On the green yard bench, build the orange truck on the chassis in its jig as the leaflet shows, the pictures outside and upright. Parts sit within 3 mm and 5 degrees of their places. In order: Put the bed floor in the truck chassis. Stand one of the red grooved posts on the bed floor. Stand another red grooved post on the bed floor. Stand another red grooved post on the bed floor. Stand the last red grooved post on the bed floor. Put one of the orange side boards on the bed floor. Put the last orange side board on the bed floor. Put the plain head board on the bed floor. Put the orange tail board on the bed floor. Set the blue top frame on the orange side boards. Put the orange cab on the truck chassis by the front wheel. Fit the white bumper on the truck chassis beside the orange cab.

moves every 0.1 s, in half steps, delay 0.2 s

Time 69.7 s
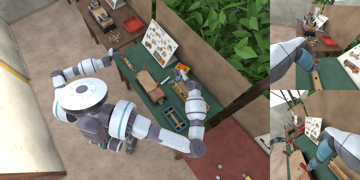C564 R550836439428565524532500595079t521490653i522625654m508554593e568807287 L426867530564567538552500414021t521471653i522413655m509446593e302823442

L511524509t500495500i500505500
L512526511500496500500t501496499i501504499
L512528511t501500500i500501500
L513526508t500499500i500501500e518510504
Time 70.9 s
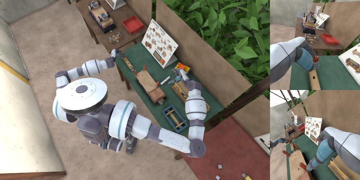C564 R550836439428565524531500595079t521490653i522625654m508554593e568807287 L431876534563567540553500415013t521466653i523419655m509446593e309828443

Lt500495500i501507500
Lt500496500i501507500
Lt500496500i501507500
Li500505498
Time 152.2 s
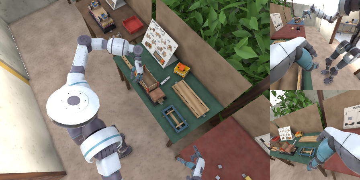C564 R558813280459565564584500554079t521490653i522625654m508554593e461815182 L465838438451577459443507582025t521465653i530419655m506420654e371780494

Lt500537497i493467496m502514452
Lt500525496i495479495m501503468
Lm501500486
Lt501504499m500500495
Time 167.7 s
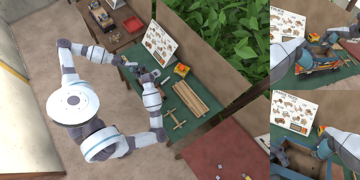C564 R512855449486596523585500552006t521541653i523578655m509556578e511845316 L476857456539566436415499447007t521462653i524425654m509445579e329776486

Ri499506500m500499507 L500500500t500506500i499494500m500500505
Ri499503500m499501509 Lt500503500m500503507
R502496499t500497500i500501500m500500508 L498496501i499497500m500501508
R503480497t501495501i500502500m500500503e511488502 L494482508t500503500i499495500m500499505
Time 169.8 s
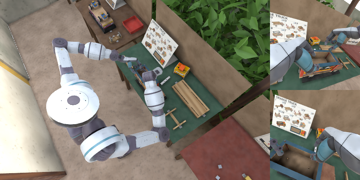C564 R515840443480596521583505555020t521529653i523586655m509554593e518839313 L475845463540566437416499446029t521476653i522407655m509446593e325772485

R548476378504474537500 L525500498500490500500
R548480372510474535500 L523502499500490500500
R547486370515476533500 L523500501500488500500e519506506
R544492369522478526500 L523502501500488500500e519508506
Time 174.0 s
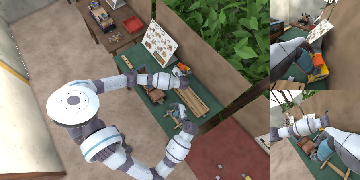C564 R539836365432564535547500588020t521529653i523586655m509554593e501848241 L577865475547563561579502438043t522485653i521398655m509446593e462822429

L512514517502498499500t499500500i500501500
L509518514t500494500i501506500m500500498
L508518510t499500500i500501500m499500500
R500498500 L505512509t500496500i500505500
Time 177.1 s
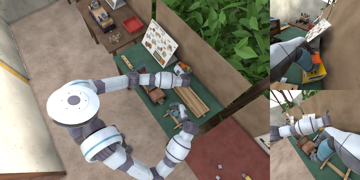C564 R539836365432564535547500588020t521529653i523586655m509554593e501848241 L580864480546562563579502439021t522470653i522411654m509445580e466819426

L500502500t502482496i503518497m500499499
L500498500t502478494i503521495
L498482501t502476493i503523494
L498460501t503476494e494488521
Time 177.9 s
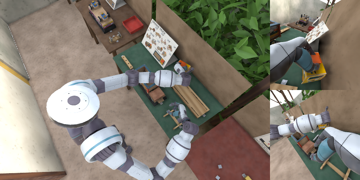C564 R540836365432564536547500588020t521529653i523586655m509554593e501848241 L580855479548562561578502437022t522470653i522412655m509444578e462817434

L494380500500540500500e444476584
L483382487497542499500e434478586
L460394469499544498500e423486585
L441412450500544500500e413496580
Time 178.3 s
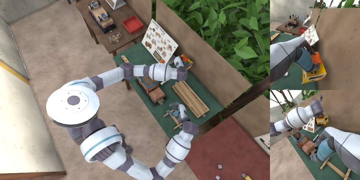C564 R540836365432564536547500588020t521529653i523586655m509554593e501848241 L579832479562563547560502420022t523470653i522412655m509444578e451812452

L426432438500546500500e407502574
L419444430499546498500e404502566
L416458427497546499500e400502561
L415464423498548501500e402500554
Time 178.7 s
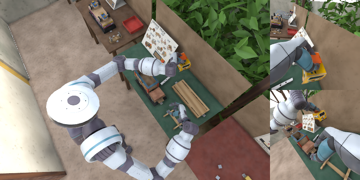C564 R539836365432564536547500588020t521529653i523586655m509554593e501848241 L565814465574563522528501404022t523470653i522412655m509444578e432812467

L415468423498548501500e402496548
L415470423498548501500e403492543
L415470423497548499500e404486541
L418472424498548501500e407482538
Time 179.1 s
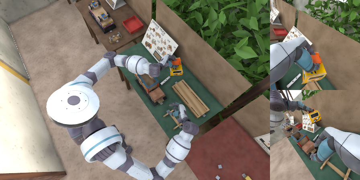C564 R540836365432564536547500588020t521529653i523586655m509554593e501848241 L548807448577563496495500400022t523470653i522412655m509444578e413811477

L434478429500552500500e414480533
L452484438499554498500e421478529
L463516447497554499500e420486521
L468542456497550499500e417492515
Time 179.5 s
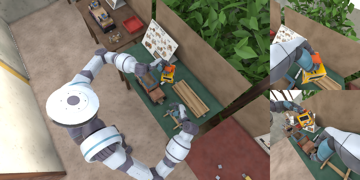C564 R539836365432564536547500588020t521529653i523586655m509554593e501848241 L535802433572563473465500406022t523470653i522412655m509444578e396807484

L461568465497546499500
L449590469497542499500
L444600470497540499500
L446598472497536499500
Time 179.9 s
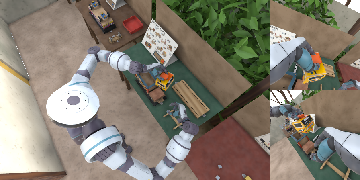C564 R540836365432564535547500588020t521529653i523586655m509554593e501848241 L526813423559563450436499423022t523470653i522412655m509444578e379807486

L462594481497532499500e443494500
L480590490497526499500e466496501
L493572498497516499500e485504499
L498554501e492512496
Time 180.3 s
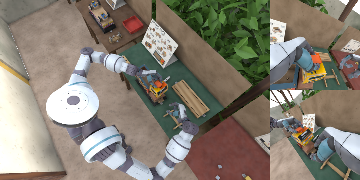C564 R539836365432564535547500588020t521529653i523586655m509554593e501848241 L516835417544562435418498443022t523470653i522412655m509444578e367807486

L499526503
hold
hold
hold
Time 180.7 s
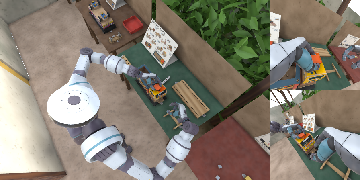C564 R540836365432564535547500588020t521529653i523586655m509554593e501848241 L515842417542562433416498445022t523470653i522412655m509444578e366809486

hold
L499504503
L497506505
L496508506
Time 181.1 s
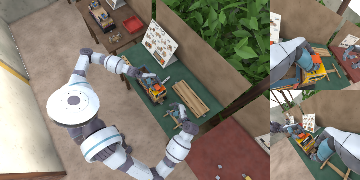C564 R540836365432564535547501588020t521529653i523586655m509554593e501848241 L515842417542562433416498445022t523470653i522412655m509444578e366809486

L496508506
L497510505
L499512503t503477494
L500512500
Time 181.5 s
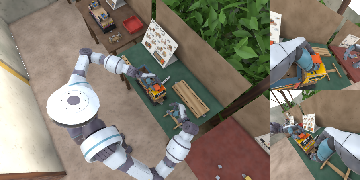C564 R539836365432564535547500588020t521529653i523586655m509554593e501848241 L514844418542562433416498445022t523470653i522412655m509444578e364809485

L500510500
L500508500
L500510500
L500512500
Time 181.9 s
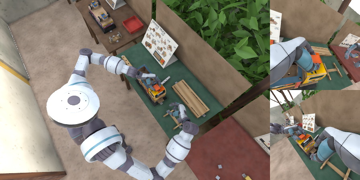C564 R540836365432564535547501588020t521529653i523586655m509554593e501848241 L514846419542562433416498445022t523470653i522412655m509444578e364810485

L500510500
L500508500
L500506500
hold
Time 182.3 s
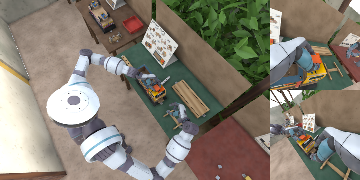C564 R540836365432564535547501588020t521529653i523586655m509554593e501848241 L514849419542562433416498445022t523470653i522412655m509444578e364811484

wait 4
L498498501
hold
hold
hold
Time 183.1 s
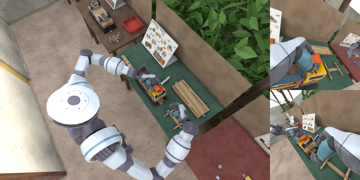C564 R540836365432564535547501588020t521529653i523586655m509554593e501848241 L514849419542562433416498445022t523470653i522412655m509444578e364811484

L500504500500502500500
L500512500
L498516501
L497516499
L499514498
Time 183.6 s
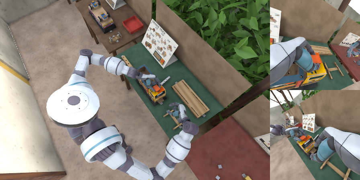C564 R540836365432564535547501588020t521529653i523586655m509554593e501848241 L514851419541562433416498446022t523470653i522412655m509444578e364812484

L499514498502502499500t502482496i502517496
Lt501494499i501506499
L500502500t500501500i500499500
hold
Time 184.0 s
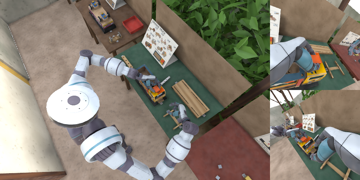C564 R540836365432564535547501588020t521529653i523586655m509554593e501848241 L514854418541562433415499447022t523470653i522411655m509444578e364813484

Lt500501500
Li500499500
Lt500503500i500498500
Lt499508500i499493500m500501504
Lt498510500i499492500m500502509
Lt498509500i499493500m500502509
Lt497506500i499495500m500500508
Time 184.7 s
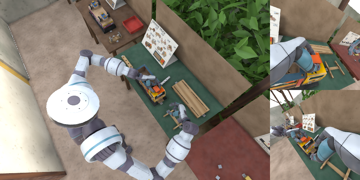C564 R539836365432564535547500588020t521529653i523586655m509554593e501848241 L514854418541562433415499447033t523478653i522404655m509445583e364813484

Lm500500505
L499500503t498505499i500496499m500500504
L493486511t497507499i500495499m500500502
L487468519
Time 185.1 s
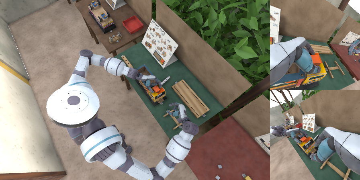C564 R539836365432564535547501588020t521529653i523586655m509554593e501848241 L514854418541562433415499447039t522483653i521400655m509446591e364812484

L484452527500500500500t499501500i500501500
L484452529t501497501i500504501
L489470518t502496501
L496488506
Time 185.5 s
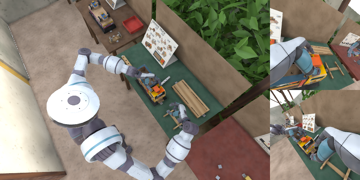C564 R539836365432564535547500588020t521529653i523586655m509554593e501848241 L511847423541562433416498446046t520488653i521397654m509446592e360805486

L500500500
hold
hold
hold
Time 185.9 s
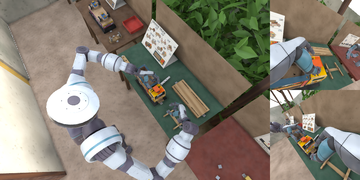C564 R540836365432564535547501588020t521529653i523586655m509554593e501848241 L510844424541562433415498447041t522485653i521400655m509446592e359804487

L506494511501502502500t500498500i501503500
L513488521503504501500t500494500i501507500
L520490529508510504500t500491500i501510500
L525502530510516505500t500489500i501510500
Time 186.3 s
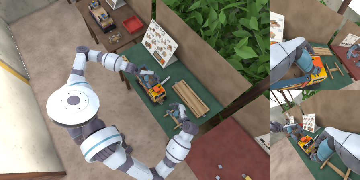C564 R539836365432564535547500588020t521529653i523586655m509554593e501848241 L512843426540563433415498448037t522482653i522403655m509446592e360802488

L530504532511520507500t500490500i500505500
L530506532513522506500t500497500i500505500e547462514
L532506532515524506500t500497500
L532510533517526507500t500496499i501506499
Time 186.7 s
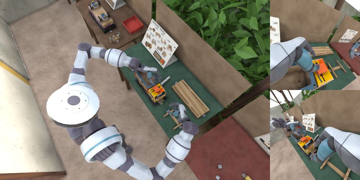C564 R540836365432564535547501588020t521529653i523586655m509554593e501848241 L516844433528569433408498460022t521471654i522412655m509446592e369795491

L533514535519528506500t500499500i500501500
L536514537521532506500t500499500
L541516539523536505500
L543518540527538504500
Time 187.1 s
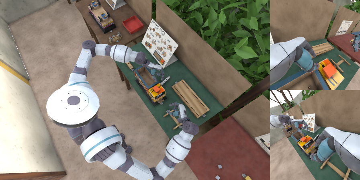C564 R539836365432564535547501588020t521529653i523586655m509554593e501848241 L523847441508579439401497483018t522469653i523415655m509446592e380793491

L546524542530542501500
L544530542531546498500
L543536540530548496500
L541542539532548494500e583504478
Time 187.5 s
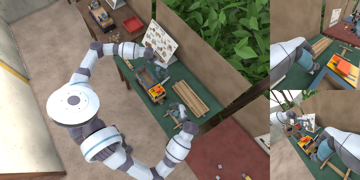C564 R539836365432564535547501588020t521529653i523586655m509554593e501848241 L531852449493588453401498511018t522469653i523415655m509446592e397796488

L534552533533548491500e576504476
L529560528532548489500e563512474
L519568519529550486500e551522475
L510576509528550484500e535526478
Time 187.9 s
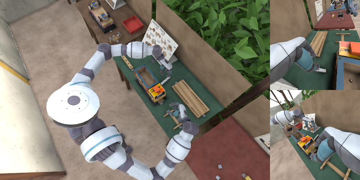C564 R540836365432564535547501588020t521529653i523586655m509554593e501848241 L538862458486596477411498545018t522469653i523415655m509446592e413798483

L503574503525544481500e519528481
L500568500521538482500e509528484
L496560499515528489500e506526487
L497550497508516493500e505522490
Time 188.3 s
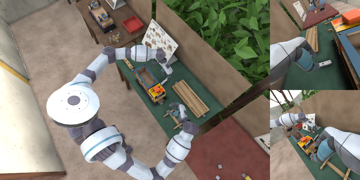C564 R540836365432564535547500588020t521529653i523586655m509554593e501847241 L539879460495600498432498573018t522469653i523415655m509446592e418804478

L500524500503506497500
hold
hold
hold
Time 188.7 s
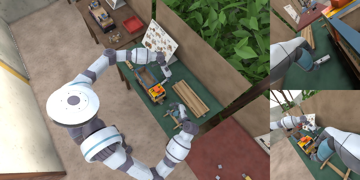C564 R540836365432564535547501588020t521529653i523586655m509554593e501847241 L539884460497600500435498576018t522469653i523415655m509446592e419806477

L500506500
L500516500t500498500i500502500
L499524498500502500500t500496499i500504499
L501524497t500499500i500502500
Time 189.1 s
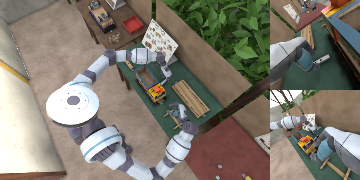C564 R539836365432564535547500588020t521529653i523586655m509554593e501848241 L539886460497600500435498576017t522468653i523415655m509446592e419807476

L502524499t500497499i501504499
L500526500t500493498i501508498m500500497
L500522500t500501500i500499500m500500501
L499516498
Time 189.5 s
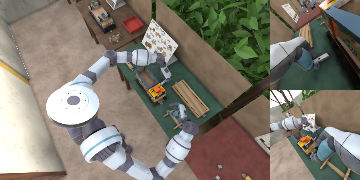C564 R540836365432564535547500588020t521529653i523586655m509554593e501848241 L539891460497600500436498577010t522464652i524421654m509446592e420810475

L500508500
hold
Li499498501
Lt500499501
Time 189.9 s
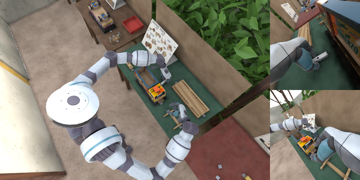C564 R539836365432564535547500588020t521529653i523586655m509554593e501848241 L539893459497600500436498577014t522467653i523419654m509446593e420811474

Lt500496501i500502501
Lt500495500i500503500
L501506502500500500500t500493499i501505500
Lt500494500i501505500
Li501505500
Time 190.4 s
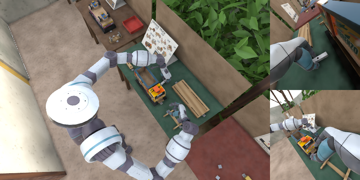C564 R539836365432564535547501588020t521529653i523586655m509554593e501848241 L539893459498600500436498577009t522463653i523421655m509446593e420811474

Lt500496500i501506500
L497506503t500500499i501507500
Lt500496498i501506498m500500499
Lt500490497i501510496m500500497
